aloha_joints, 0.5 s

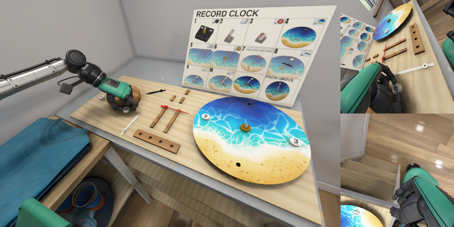R joints 127 124 -94 132 -66 91 -51, 338 -346 117, 40 82 -40, -17 -37 -92, 14, tips 15 32 125, 21 62 126, 4 62 126, -12 61 122, -28 64 109. L joints 102 88 -91 101 123 -69 -68, 464 364 18, 0 0 -100, -30 96 0, 10, tips 18 -29 106, 18 -64 108, 7 -44 66, -9 -40 59, -21 -40 53. Torso joints 151. Base. Head 23 32. Camera 191 35 370, 62 33 -71, 38 -92 -10
[1.773, 1.536, -1.586, 1.758, 2.149, -1.208, -1.179, 0.10, 0.018, -0.029, 0.106, 0.018, -0.064, 0.108, 0.007, -0.044, 0.066, -0.009, -0.040, 0.059, -0.021, -0.040, 0.053, 2.212, 2.167, -1.638, 2.310, -1.149, 1.588, -0.896, 0.15, 0.015, 0.032, 0.125, 0.021, 0.062, 0.126, 0.004, 0.062, 0.126, -0.012, 0.061, 0.122, -0.028, 0.064, 0.109, 0.151, 0.000, 0.000, 0.000, 0.399, 0.559]

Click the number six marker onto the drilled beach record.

[1.829, 1.572, -1.473, 1.947, 2.074, -1.206, -0.844, 0.06, 0.018, -0.031, 0.105, 0.019, -0.060, 0.106, 0.007, -0.044, 0.065, -0.010, -0.041, 0.058, -0.021, -0.040, 0.053, 2.212, 2.168, -1.638, 2.310, -1.149, 1.588, -0.897, 0.15, 0.015, 0.032, 0.125, 0.021, 0.062, 0.125, 0.004, 0.062, 0.126, -0.012, 0.061, 0.122, -0.028, 0.064, 0.109, 0.151, 0.000, 0.000, 0.000, 0.398, 0.559]
